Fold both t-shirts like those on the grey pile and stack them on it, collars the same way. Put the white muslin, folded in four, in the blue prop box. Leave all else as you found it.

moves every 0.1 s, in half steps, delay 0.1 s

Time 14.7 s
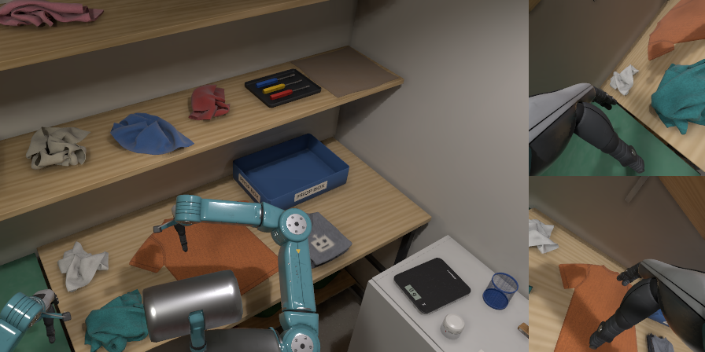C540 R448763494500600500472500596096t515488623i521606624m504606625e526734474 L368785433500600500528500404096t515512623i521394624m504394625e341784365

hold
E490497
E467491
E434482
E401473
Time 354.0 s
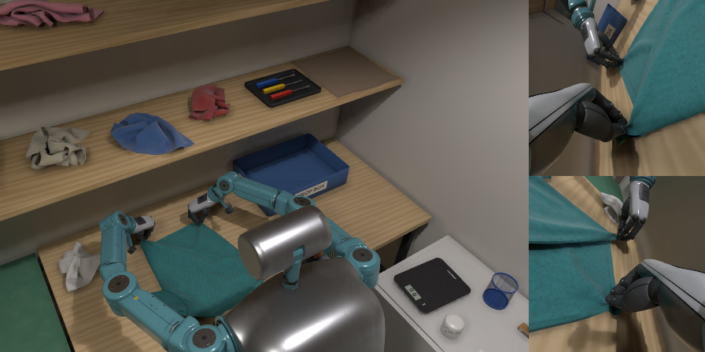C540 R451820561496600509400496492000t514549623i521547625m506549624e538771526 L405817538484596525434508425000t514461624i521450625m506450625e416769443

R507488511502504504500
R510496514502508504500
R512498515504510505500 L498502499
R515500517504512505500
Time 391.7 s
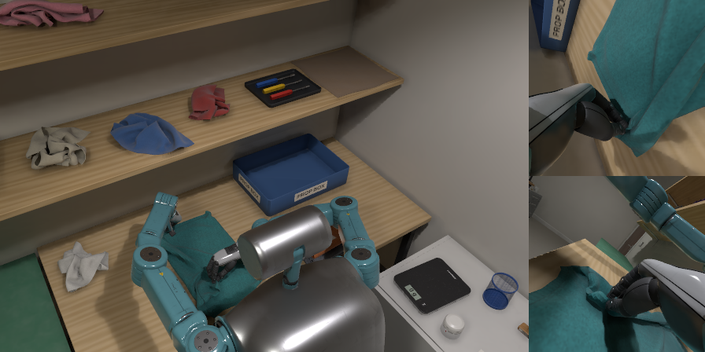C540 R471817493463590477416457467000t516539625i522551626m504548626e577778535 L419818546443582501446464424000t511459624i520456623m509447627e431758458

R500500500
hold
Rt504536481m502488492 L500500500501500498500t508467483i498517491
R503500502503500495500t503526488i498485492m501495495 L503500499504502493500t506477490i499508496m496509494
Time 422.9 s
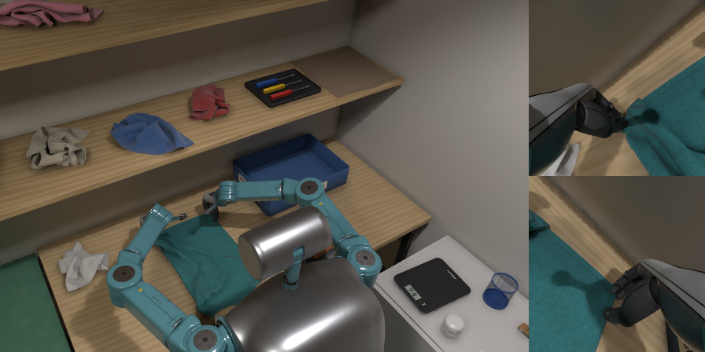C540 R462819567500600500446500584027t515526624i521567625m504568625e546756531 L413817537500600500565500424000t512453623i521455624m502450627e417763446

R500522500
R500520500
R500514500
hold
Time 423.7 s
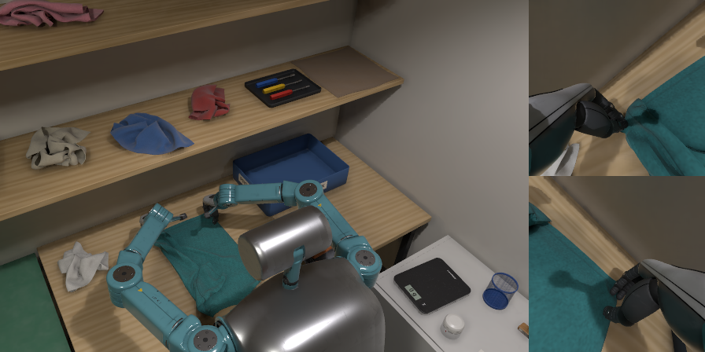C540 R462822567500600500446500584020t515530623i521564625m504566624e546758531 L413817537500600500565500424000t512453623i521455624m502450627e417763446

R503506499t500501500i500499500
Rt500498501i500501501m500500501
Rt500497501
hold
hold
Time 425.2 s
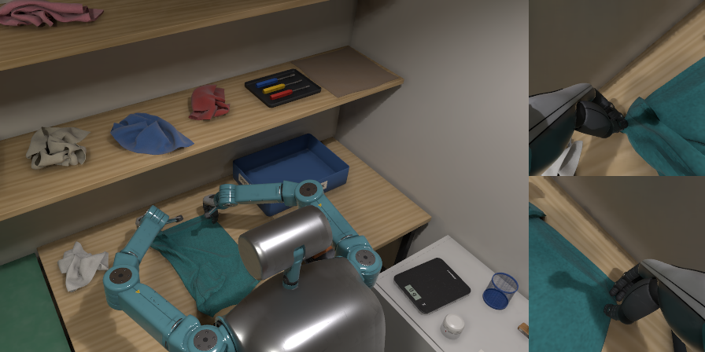C540 R462822567500600500446500584017t516532624i521563625m504564625e546758531 L410817535500600500565500424000t512453623i521455624m502450627e416762443

L490502494
L490502494
L490502494
L490502494
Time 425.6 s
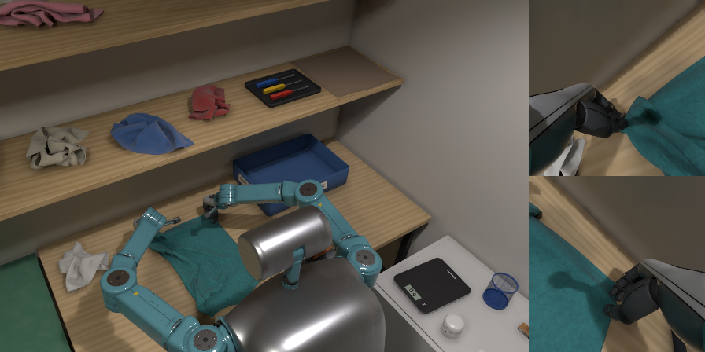C540 R462822567500600500446500584017t516531624i521563625m504563625e546758531 L408818533500600500565500424000t512453623i521455624m502450627e414762442

L490502494
L490502494
L490502494
L492502495
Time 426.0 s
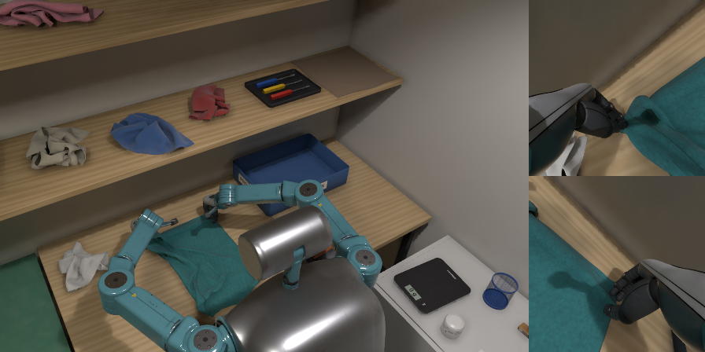C540 R462822567500600500446500584017t516531624i521563625m504563625e546758531 L406818532500600500565500424000t512453623i521455624m502450627e413763440

L495502497
hold
hold
hold
L505502503
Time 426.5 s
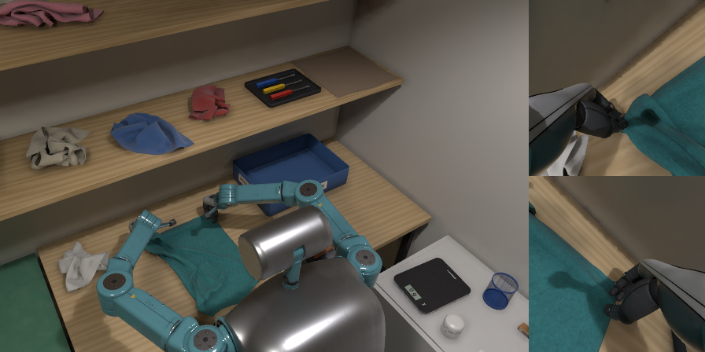C540 R462822567500600500446500584017t516531624i521563625m504563625e546758531 L405818531500600500565500424000t512453623i521455624m502450627e413763439

L509504508
L514506511
L516506512
L516506512
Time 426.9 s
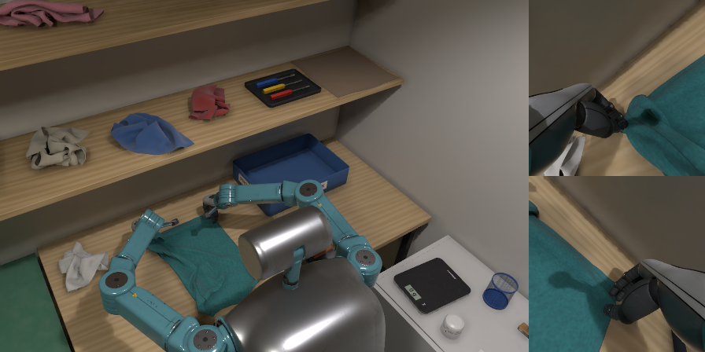C540 R462822567500600500446500584017t515531624i521563625m504563625e546758531 L407819532500600500565500424000t512452623i521455624m502450627e414763441

L516506512
L516506512
L512504510
L507502507
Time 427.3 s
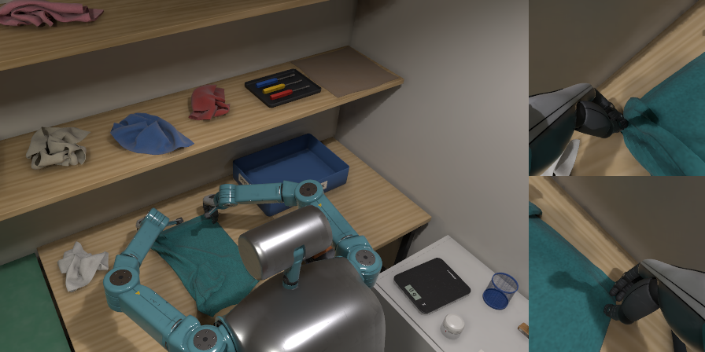C540 R462822567500600500446500584017t516531624i521563625m504563625e546758531 L410820535500600500565500424000t512452623i521455624m502450627e416764443

hold
L500502500
hold
Lt507472484i497519489
L498502499499502497500t506482491i498510495m503508495
L495502497t504504499i500491502m501494498
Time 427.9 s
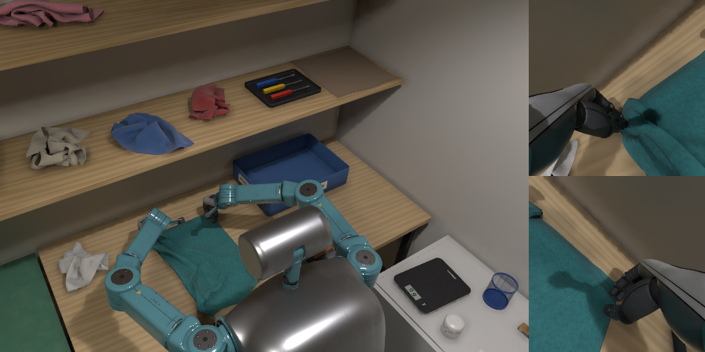C540 R462822567500600500446500584017t516531624i521563625m504563625e546758531 L411820535500600500565500424000t512453623i521455624m502450627e416764444

L493500496500502500500t503519501i500484501m502484498
L495498497500504500500t502523502i500482501m501484499
L494496498500506500500t502518502
L494496498500506500500t500507501i499491500
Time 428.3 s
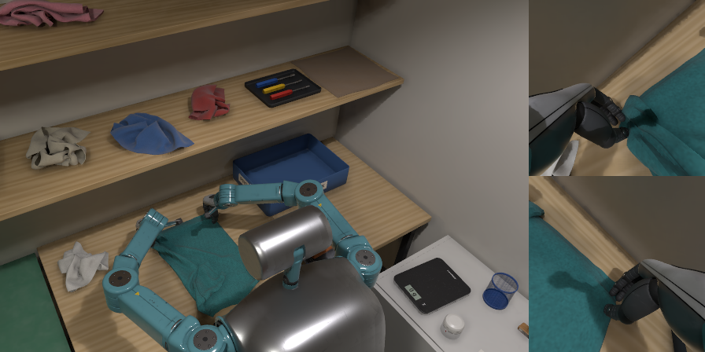C540 R462822567500600500446500584017t516531624i521563625m504563625e546758531 L410820534501600500563500423019t515471624i522438625m504434625e415764443

L495494497500506500500i499496500e493490493
L495490497500506500500
L495490497500506500500
L497486498500506500500
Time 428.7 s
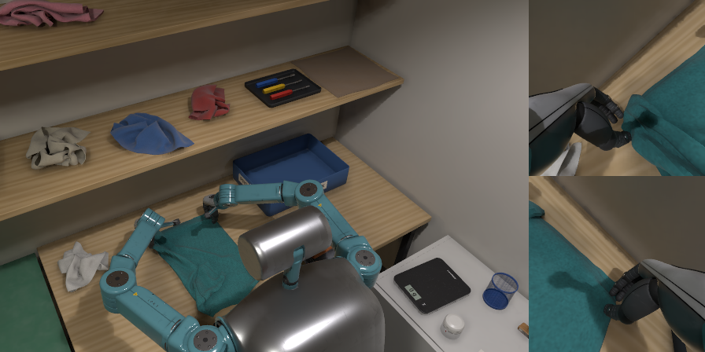C540 R462822567500600500446500584017t516531624i521563625m504563625e546758531 L409818534500600500560500420027t515474624i521433625m504432625e414763441

L497486498500506500500
L497484498500506500500
L497484498500506500500
L498484499500506500500
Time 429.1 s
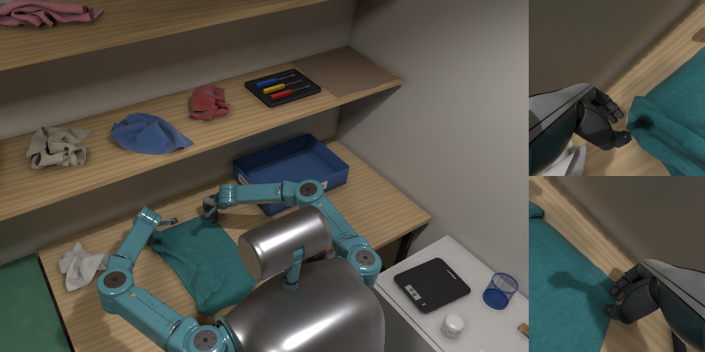C540 R462822567500600500446500584017t516531624i521563625m504563625e546758531 L408815533500600500556500417027t515474624i521433625m504432625e413762440

L500484500
L500484500498504499500
hold
hold
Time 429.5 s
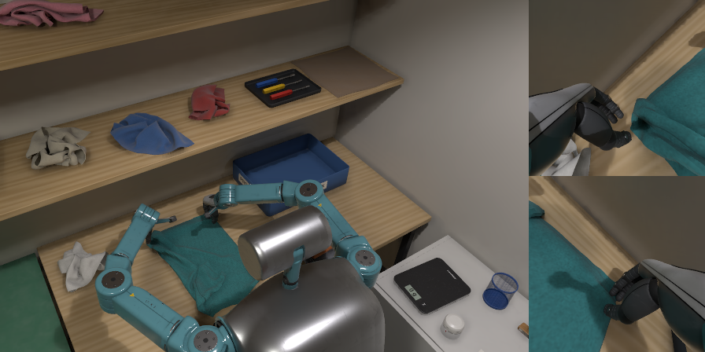C540 R462822567500600500446500584017t516531624i521563625m504563625e546758531 L408811533500600500553499415027t515474624i521433625m504432625e412760439

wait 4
L501502503
hold
hold
L500500500
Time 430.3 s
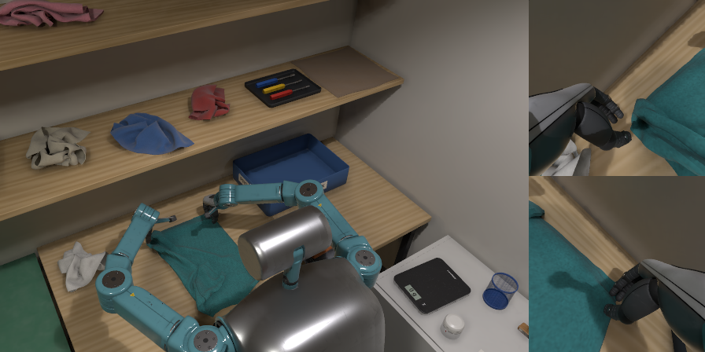C540 R462822567500600500446500584017t516531624i521563625m504563625e546758531 L408812533501600499553499415027t515474624i521433625m504432625e413760439

L501502498
L502508494
L505514489502500501500
L507518485
L508520484
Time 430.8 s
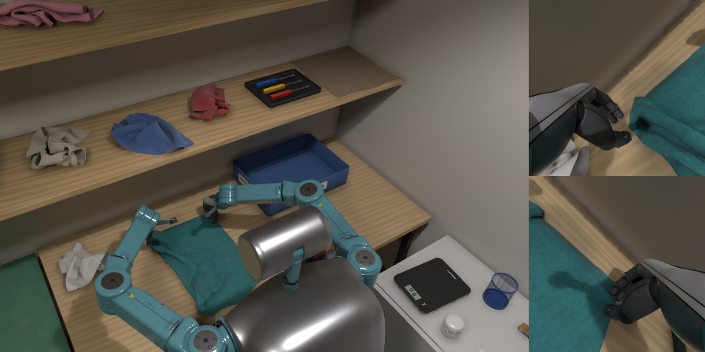C540 R462822567500600500446500584017t516531624i521563625m504563625e546758531 L409813532500600500553500415027t515474624i521433625m504432625e412761438

L507520485
L504518486
L503512492
hold
